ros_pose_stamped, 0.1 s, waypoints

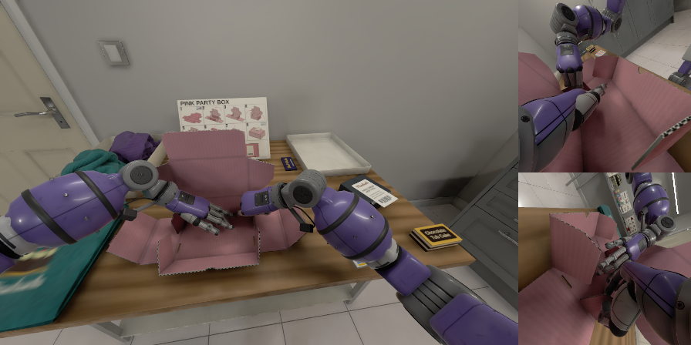R 549 -38 48, 51 7 -86, 2 100 9, 0, tips 17 37 105, 20 51 107, 7 45 62, -10 43 56. L 521 120 29, 1 2 -100, 2 100 2, 15, tips 56 -104 74, 27 -140 101, 3 -127 122, -17 -142 101. Base. Camera 191 -12 463, 80 -11 -59, -13 -99 0
right_pose: {position: {x: 0.5495, y: -0.0376, z: 0.0476}, orientation: {x: 0.019, y: 0.964, z: 0.039, w: 0.264}}
right_gripper: {position: 0.0000}
right_thumb: {thumb_x: 0.0166, thumb_y: 0.0375, thumb_z: 0.1051}
right_index: {index_x: 0.0196, index_y: 0.0515, index_z: 0.1072}
right_middle: {middle_x: 0.0067, middle_y: 0.0452, middle_z: 0.0624}
right_ring: {ring_x: -0.0098, ring_y: 0.0426, ring_z: 0.0560}
left_pose: {position: {x: 0.5207, y: 0.1196, z: 0.0292}, orientation: {x: 0.012, y: 1.000, z: 0.009, w: 0.004}}
left_gripper: {position: 0.0148}
left_thumb: {thumb_x: 0.0559, thumb_y: -0.1039, thumb_z: 0.0740}
left_index: {index_x: 0.0266, index_y: -0.1404, index_z: 0.1008}
left_middle: {middle_x: 0.0033, middle_y: -0.1269, middle_z: 0.1225}
left_ring: {ring_x: -0.0170, ring_y: -0.1423, ring_z: 0.1009}
base: {forward: 0.0000, left: 0.0000, turn_left: 0.000}

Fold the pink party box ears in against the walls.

right_pose: {position: {x: 0.5487, y: -0.0369, z: 0.0417}, orientation: {x: 0.019, y: 0.964, z: 0.037, w: 0.262}}
right_thumb: {thumb_x: 0.0197, thumb_y: 0.0525, thumb_z: 0.0970}
right_index: {index_x: 0.0222, index_y: 0.0375, index_z: 0.0964}
right_middle: {middle_x: 0.0066, middle_y: 0.0452, middle_z: 0.0632}
right_ring: {ring_x: -0.0100, ring_y: 0.0418, ring_z: 0.0568}
left_pose: {position: {x: 0.5061, y: 0.1658, z: 0.0707}, orientation: {x: 0.005, y: 1.000, z: 0.016, w: 0.000}}
left_gripper: {position: 0.0265}
left_thumb: {thumb_x: 0.0563, thumb_y: -0.1042, thumb_z: 0.0737}
left_index: {index_x: 0.0270, index_y: -0.1432, index_z: 0.0970}
left_middle: {middle_x: 0.0046, middle_y: -0.1508, middle_z: 0.1043}
left_ring: {ring_x: -0.0172, ring_y: -0.1444, ring_z: 0.0971}
base: {forward: 0.0001, left: 0.0002, turn_left: 0.000}
